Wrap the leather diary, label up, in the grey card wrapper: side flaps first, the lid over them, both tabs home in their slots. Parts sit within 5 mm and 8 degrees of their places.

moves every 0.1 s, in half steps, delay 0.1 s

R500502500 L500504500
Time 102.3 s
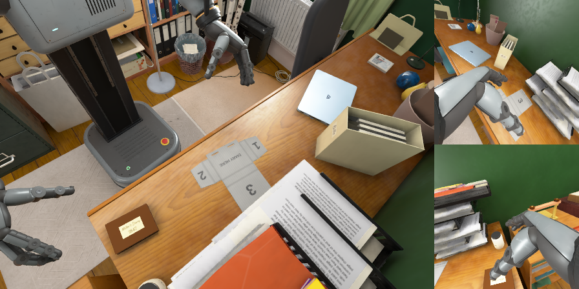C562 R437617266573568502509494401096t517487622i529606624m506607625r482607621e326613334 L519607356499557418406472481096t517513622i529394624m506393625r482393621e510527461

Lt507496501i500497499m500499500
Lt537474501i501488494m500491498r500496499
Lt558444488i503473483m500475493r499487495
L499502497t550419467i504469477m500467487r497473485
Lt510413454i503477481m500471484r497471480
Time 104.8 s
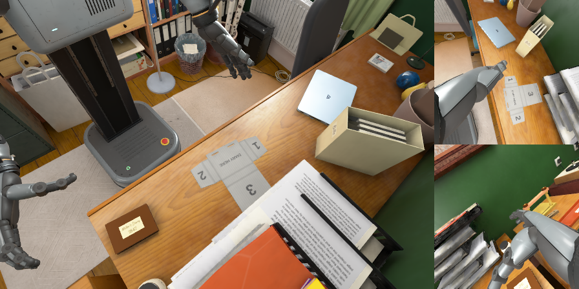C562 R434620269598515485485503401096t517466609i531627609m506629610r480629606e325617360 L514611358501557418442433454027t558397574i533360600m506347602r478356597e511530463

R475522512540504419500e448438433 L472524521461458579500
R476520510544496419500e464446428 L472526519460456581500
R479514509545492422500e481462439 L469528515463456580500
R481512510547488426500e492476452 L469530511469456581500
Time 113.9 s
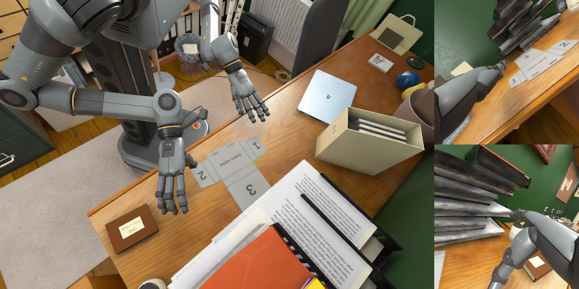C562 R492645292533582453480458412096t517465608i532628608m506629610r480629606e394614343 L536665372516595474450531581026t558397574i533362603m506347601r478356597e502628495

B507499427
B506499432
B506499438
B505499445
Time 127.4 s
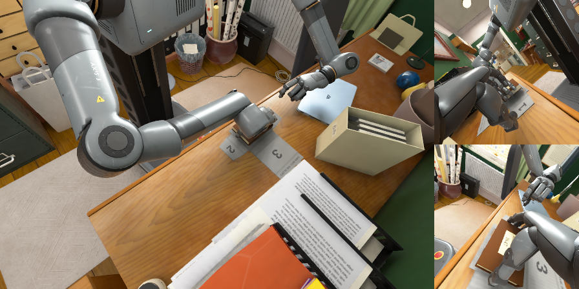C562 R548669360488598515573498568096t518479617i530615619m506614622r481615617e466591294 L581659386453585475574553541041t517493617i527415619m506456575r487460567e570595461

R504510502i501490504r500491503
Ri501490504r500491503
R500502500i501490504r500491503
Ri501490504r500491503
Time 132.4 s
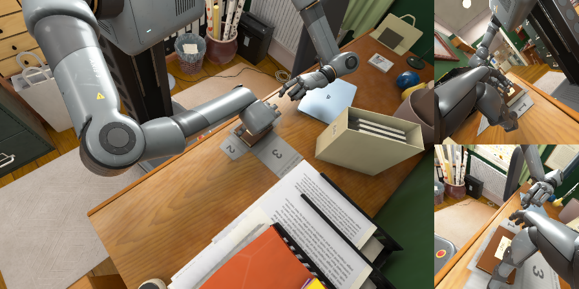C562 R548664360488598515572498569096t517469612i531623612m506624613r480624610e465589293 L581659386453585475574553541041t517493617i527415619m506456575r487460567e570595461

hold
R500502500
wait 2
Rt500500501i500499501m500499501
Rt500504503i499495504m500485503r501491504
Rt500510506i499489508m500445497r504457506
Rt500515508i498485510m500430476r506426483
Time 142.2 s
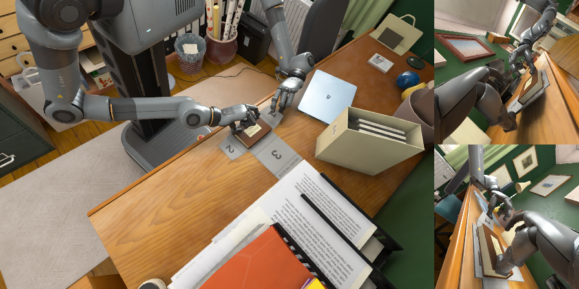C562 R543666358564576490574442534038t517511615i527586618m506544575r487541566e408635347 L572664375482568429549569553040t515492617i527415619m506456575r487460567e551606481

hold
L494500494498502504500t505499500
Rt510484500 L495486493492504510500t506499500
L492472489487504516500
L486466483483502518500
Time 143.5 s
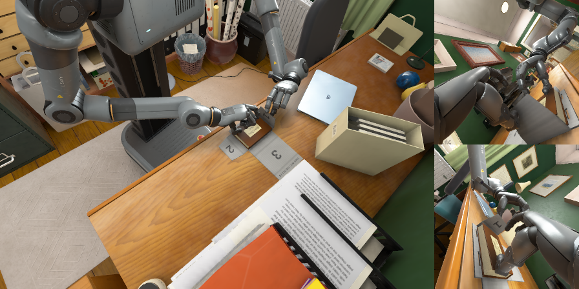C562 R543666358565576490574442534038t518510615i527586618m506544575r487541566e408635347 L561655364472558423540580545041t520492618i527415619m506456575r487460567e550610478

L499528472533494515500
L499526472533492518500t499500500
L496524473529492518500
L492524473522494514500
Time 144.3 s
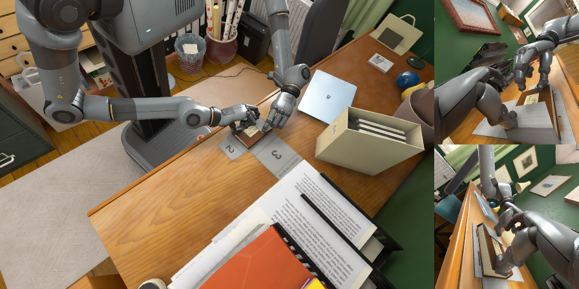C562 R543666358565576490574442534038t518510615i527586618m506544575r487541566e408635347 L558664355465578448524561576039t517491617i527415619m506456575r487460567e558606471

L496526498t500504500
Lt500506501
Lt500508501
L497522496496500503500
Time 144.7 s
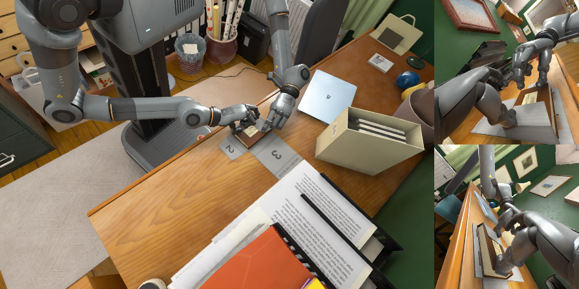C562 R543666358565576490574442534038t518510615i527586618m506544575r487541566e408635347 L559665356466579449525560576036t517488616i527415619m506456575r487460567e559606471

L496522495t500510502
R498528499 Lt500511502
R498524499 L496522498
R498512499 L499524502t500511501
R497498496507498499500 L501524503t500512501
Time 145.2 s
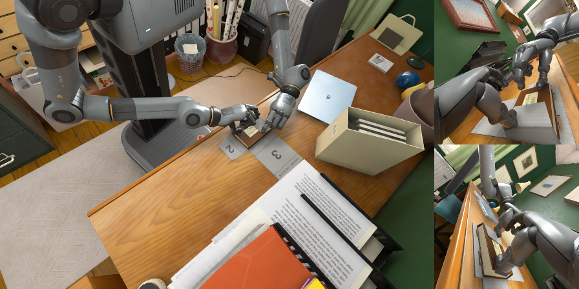C562 R543666358564576490574442534039t519509615i527586618m506544575r487541566e408635346 L559665356466579449525560576036t518488617i527415619m506456575r487460567e559606471

R490488490512486495500 L501524503
R477486480517472493500t503490499 Lt499515500
R464492469522456494500t502495499 Lt498516500
R454500463523446496500t494505501 Lt498517500
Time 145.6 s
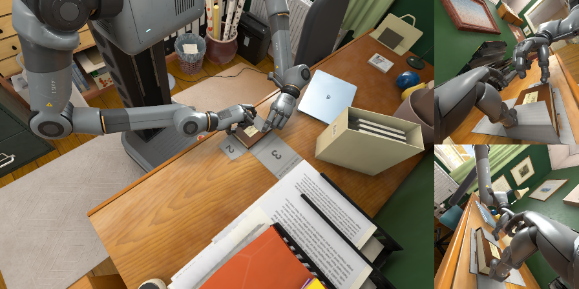C562 R538662355567574511564435541052t526496615i527586618m506544575r487541566e407626323 L559665356465578448524561576036t518488617i527415619m506456575r487460567e559606471

R450508459518444505500t492510502 Lt498516499
R451514460509444516500t493510502e559386371 Lt498516499
R454522459500446525500t496506501 Lt498516499
R458528464493452530500 Lt498516499
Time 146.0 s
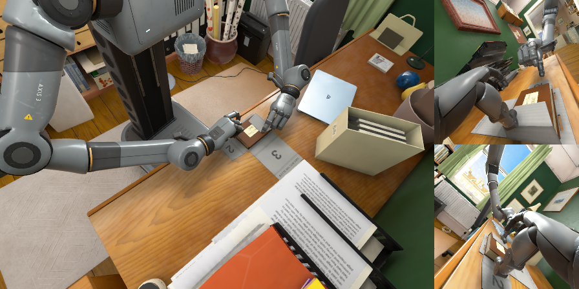C562 R528664349552576539551436557042t518506617i527586618m506544575r487541566e414609300 L559665355465578448524561576037t518489616i527415619m506456575r487460567e559606471

R468532471493464526500
R478534481494474519500
R490532492 L500522504t497516499
R499526497
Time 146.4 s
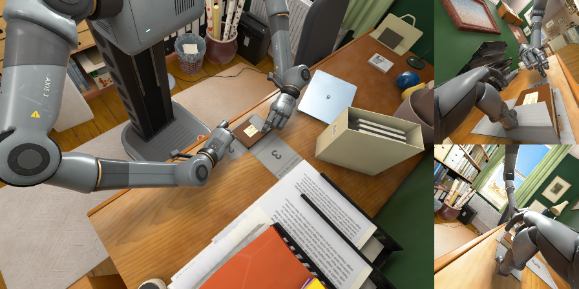C562 R520671344529585545546447571041t517507617i527586618m506544575r487541566e428596289 L559665355465578448524561576038t518489616i527415619m506456575r487460567e558606471

R501518498 Lt497517499
R503512499
Lt498514500
Rt500497501 Lt498517500
Rt500496501 Lt498514500
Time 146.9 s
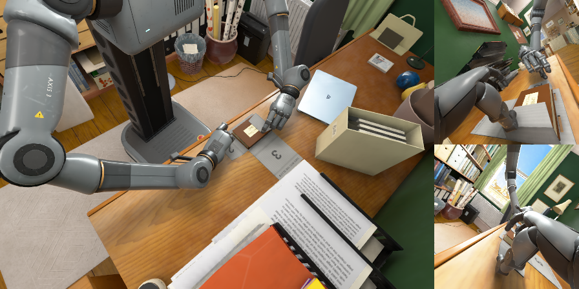C562 R520672343529585544546447572038t517510617i527586618m506544575r487541566e428596290 L558665355465578448524561576038t517490615i527415619m506456575r487460567e558607471

Lt498517500
Rt500495501 Lt498514499
Lt498517499
R505510503t500495501 Lt498514499
R512504507t499494501 Lt498517500
R518502510 Lt499514500
R519502511 Lt498517500
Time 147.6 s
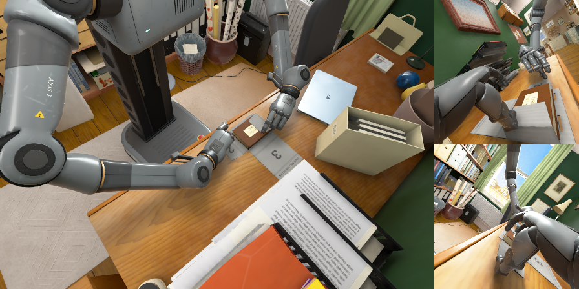C562 R521671344529585544546448572041t518507618i527586618m506544575r487541566e430597289 L558665355465578448524561576038t517490615i527415619m506456575r487460567e558607471

R514504508 Lt499514500
R509506505 Lt498517500
Lt498514499
Rt498500500 Lt498517499
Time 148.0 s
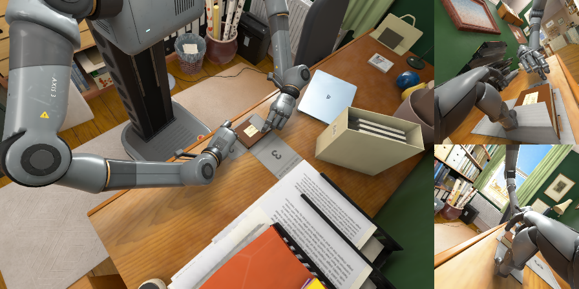C562 R523671345528585544546447572044t518504618i527586618m506544575r487541566e431597290 L559665355465578448524561576038t517490615i527415619m506456575r487460567e558607471

Rt498501500 Lt498514499
Lt498517500
R507506504t498502499 Lt499514500
R510506508 Lt498517500
Lt499514500
Rt497503500 Lt498517500
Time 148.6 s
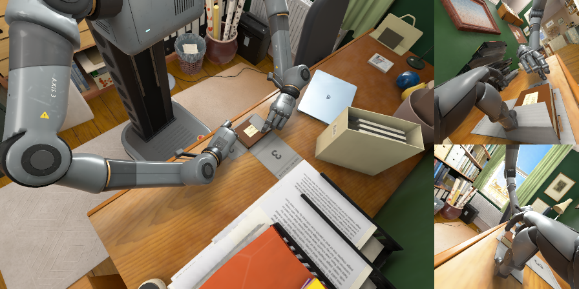C562 R523671345528585544547448572044t518504617i527586618m506544575r487541566e431597290 L559665355465578448524561576038t517490616i527415619m506456575r487460567e558606471

Rt497504500 Lt499514499
Rt497505500 Lt498517499
R508506507500500496500 Lt499514499
R505502507492508485500t497505499 Lt498517500
R501500510488516473500t497505499 Lt499514500
R501500510485520469500t496506499 Lt498517500
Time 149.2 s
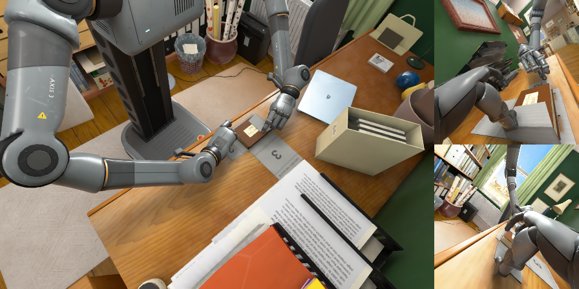C562 R523671345533586540547449572043t518505618i527586618m506544575r487541566e428597290 L559665355465578448524561576038t518490615i527415619m506456575r487460567e558606471

R501498510485520469500 Lt498514500
R503496511485522469500 Lt498517500
R508494511485526474500 Lt498514499
R512492507492532482500t499505499 Lt498517499
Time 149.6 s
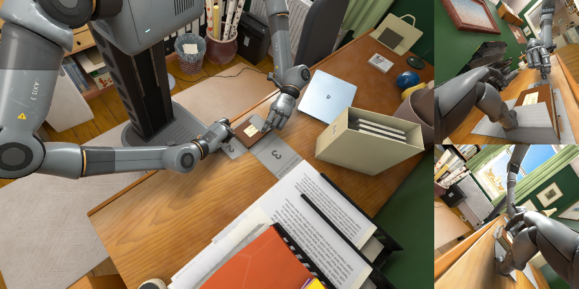C562 R522670346558579520548448571041t515507618i527586618m506544575r487541566e408608301 L559665355465578448524561576038t517490616i527415619m506456575r487460567e558606471

R515490501502534488500 Lt499514499
R514488499515530490500 Lt498517500
R514486496522522489500t500505498
R510484494526514487500t501504498 Lt499514500
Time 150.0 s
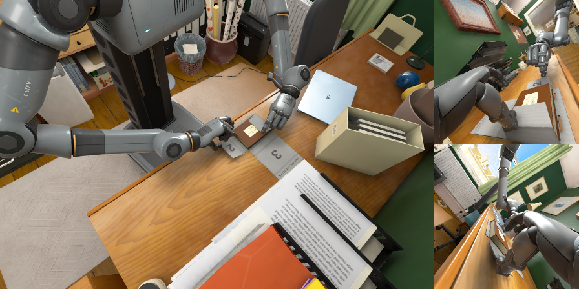C562 R523667345566574509558441556040t515508617i527586618m506544575r487541566e398616316 L558665355465578448524561576038t517490615i527415619m506456575r487460567e558607471

R510486494524510486500
R508494498t502502500
Rt502501500
Rt502501501 Lt498517499
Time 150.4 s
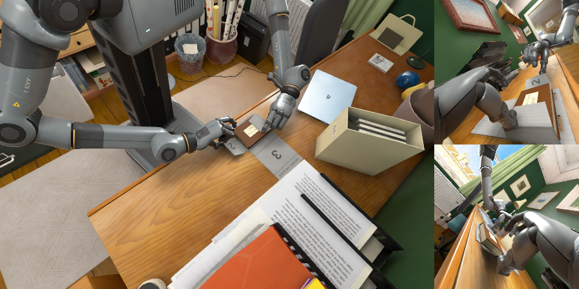C562 R524665345572568513557431545038t515510616i527586618m506544575r487541566e396618321 L559665355465578448524561576038t518490615i527415619m506456575r487460567e558607471

Rt502500501 Lt498514499
R506498501502500496500t503500501 Lt498517499
R509482505508500490500 Lt499514500
R512468507513500484500 Lt498517500
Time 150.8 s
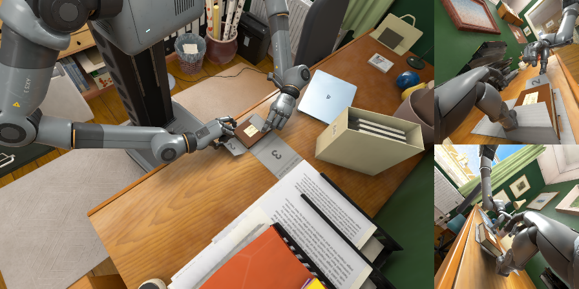C562 R524664345573567514556430544041t517507617i527586618m506544575r487541566e396619321 L559665355465578448524561576038t518490615i527415619m506456575r487460567e558607471

R518462512515500481500 Lt498514500
R523466520515500481500 Lt498517500
R530474525514500483500 Lt499514500
R535482528511500488500 Lt498517500
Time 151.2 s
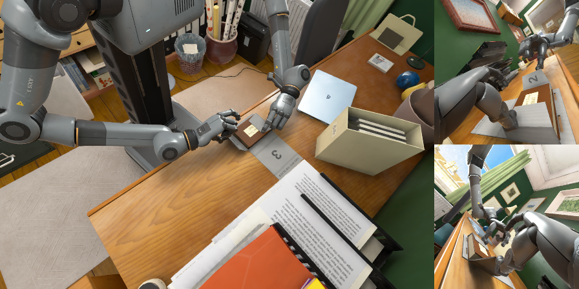C562 R528655348581555521546419537040t517508617i527586618m506544575r487541566e398623326 L559665355465578448524561576038t517490615i527415619m506456575r487460567e558606471

R537496532504500497500 Lt499514499
R534512530493502508500 Lt498517499
R526520523485504515500t501500500 Lt499514499
R520526518481506519500 Lt498517500
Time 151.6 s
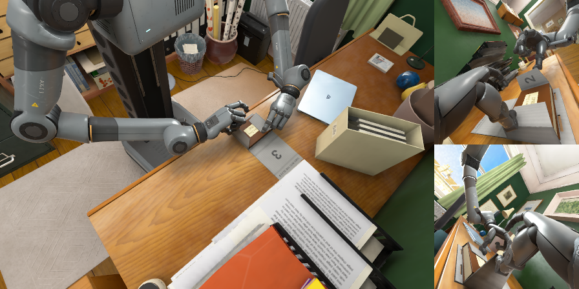C562 R534654354581554521545418536040t518508617i527586618m506544575r487541566e402626328 L559665355465578448524561576038t517490615i527415619m506456575r487460567e558606471

R520532518480512516500
R522532519477514513500t500500501 Lt499514500
R524528522479514509500
R524524522481514506500t501499501
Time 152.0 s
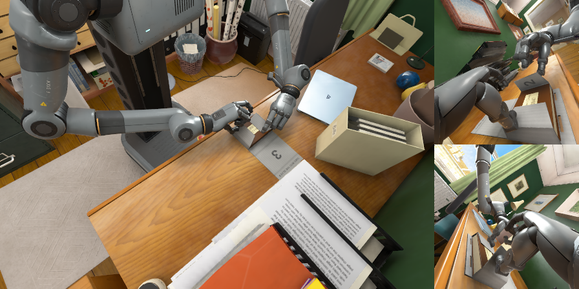C562 R539660358575566503558432545039t517509617i527586618m506544575r487541566e404631336 L559665355466578448524561576039t517490615i527415619m506456575r487460567e558606471

R522522519486510504500 Lt499517500
R517520514491506504500 Lt499514500
R513518509t501499500 Lt498517499
R510514508 Lt499514499
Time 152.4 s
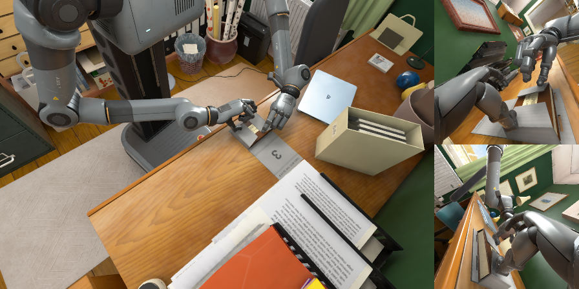C562 R542664362572568491563439547040t517508618i527586618m506544575r487541566e407634345 L559665355465578448524561576038t517490615i527415619m506456575r487460567e559606471

Lt498516499
Rt502499500 Lt499513500
Lt499514500
Lt498517500
R503510499497502501500t503498500 Lt498516500
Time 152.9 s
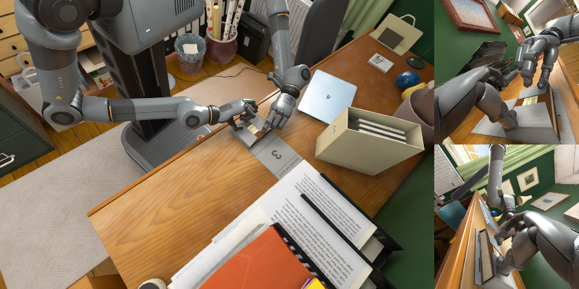C562 R543665362572569491564439547040t516508617i527586618m506544575r487541566e407634345 L559665355465578448524561576038t517490615i527415619m506456575r487460567e558606471

R506512501487506507500 Lt499514500
R510516503475508512500
R511520504466510516500t503497501 Lt499516500
R511524504462512516500
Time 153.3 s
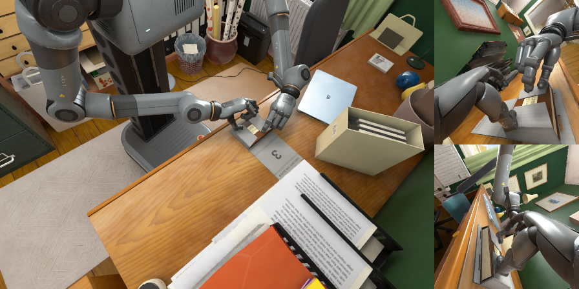C562 R544666363566571475570453553039t517509617i527586618m506544575r487541566e409636350 L559665355466578448524561576038t517490615i527415619m506456575r487460567e558606471

R511526504460510515500t502496501 Lt499514500
R511528504460508515500 Lt499516499
R511530504458508514500t502495501 Lt500514499
R509530505462506511500e520504534 Lt499516500
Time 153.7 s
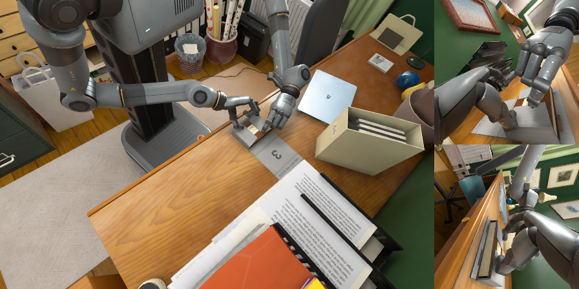C562 R545668364557567453577475558039t516509617i527586618m506544575r487541566e413637359 L559665355466578448524561576038t517490615i527415619m506456575r487460567e558606471

R507528504471504507500t504495501e520506502 Lt499514500
R504524500482504504500t505495502e515504485 Lt499517500
R504520497492502502500 Lt500514500
R501520494 Lt499516500
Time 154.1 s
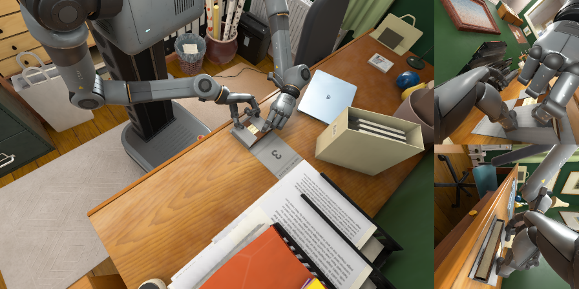C562 R546669365553558438580490559042t516506618i527584618m506544575r487541566e417638362 L559665355466578448524561576039t517491615i527415619m506456575r487460567e558606471

Rt505498501i500501501 Lt500514500
Rt505499500 Lt499516500
Rt506499500 L501520503t500501495i500504495
Ri500502501e501502485 L502504501501496503500t500495492i500505493
R501522494 L505490496503490504500t500495493i500505493
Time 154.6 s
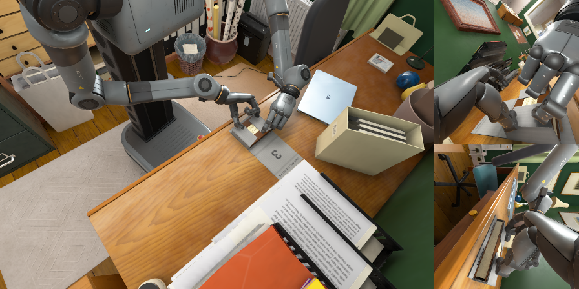C562 R546669365553558438580490560042t516506618i527584618m506544575r487541566e417638361 L559665356466579449524560576036t517489613i527418616m506456575r487460567e558606471

Rt506500500e505502478 L511480483508480507500t500495496i500504495
R499524493 L519486474519468508500t500498500i500501500
Rt506501500i500503501 L525500463526456510500t500495499i500504499m500500498r500500498
L527512458531450510500t500499500i500502499m500501500r500500499
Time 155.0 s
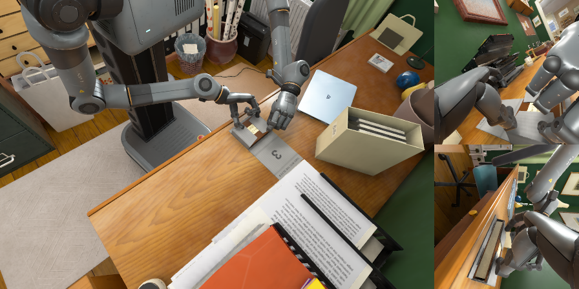C562 R546669365553558438580490560042t516506617i527584618m506544575r487541566e418638358 L562662352472583451506552585029t517484608i527422611m506456575r487460567e560603472

L530516457533446511500t500497499i500503498m500500499
Rt507501500 L531516455533446511500t500501500i500500499
L531516455533446511500m500500501r500500501
L536516456535444510500t500502500m500500501
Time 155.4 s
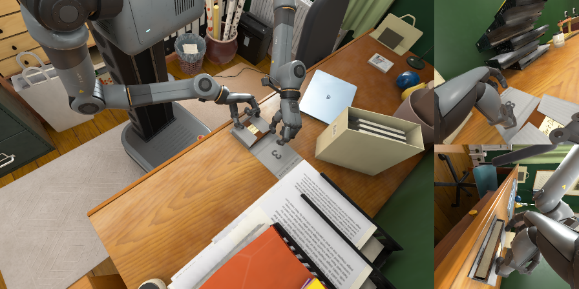C562 R546669365554558438580490560041t516506617i527585618m506544575r487541566e417638358 L567664344480590461472533590025t517482607i527425609m506456574r487460566e567597466

Rt507501500 L535518457535446510500
L532520458535448510500
Rt507502499 L532520458535448510500
L529522459534450509500
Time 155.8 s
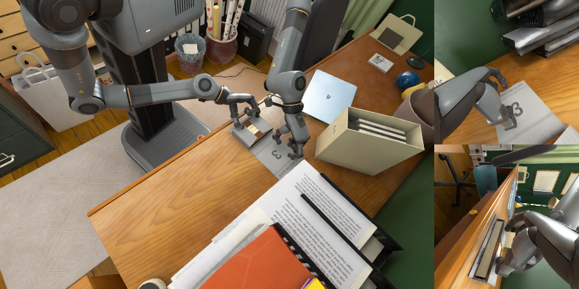C562 R546669365554558438580490560041t516507617i527585618m506544575r487541566e417638358 L575668334484597480432504573027t517483607i527424609m506456575r487460567e576589442

L524528465526460507500
Rt507501500 L519534474519472506500
Ri500502501 L513538484511484504500
L507538492504492500500
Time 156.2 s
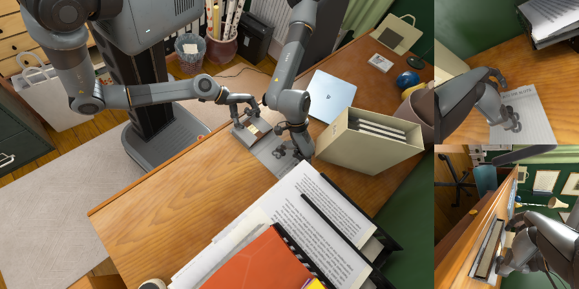C562 R546669365554558438580490560041t517508617i527586619m506544575r487541566e417638358 L579673328482598493415488551027t517483607i527424609m506456575r487460567e575592428

L503534499
Ri500501501 L501526498
L503518499
Rt507501501 L501512498
